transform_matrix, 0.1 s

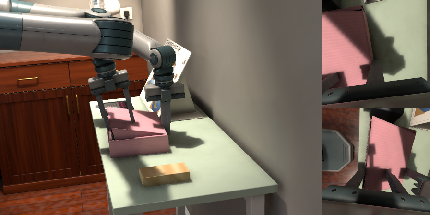R 526 16 90, 17 -1 -99, 98 -5 17, 74. L 683 9 39, 0 0 -100, 100 -5 0, 0. Base. Camera 389 -1498 580, 18 94 -28, 98 -20 -5
right matrix: 0.050 0.984 0.169 0.526 0.999 -0.049 -0.011 0.016 -0.002 0.170 -0.986 0.090; gripper: 0.074
left matrix: 0.051 0.999 0.003 0.683 0.999 -0.051 -0.003 0.009 -0.003 0.003 -1.000 0.039; gripper: 0.000
base: 0.000 0.000 0.000

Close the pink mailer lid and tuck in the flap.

right matrix: 0.049 0.988 0.145 0.509 0.999 -0.048 -0.011 0.017 -0.004 0.145 -0.989 0.080; gripper: 0.104
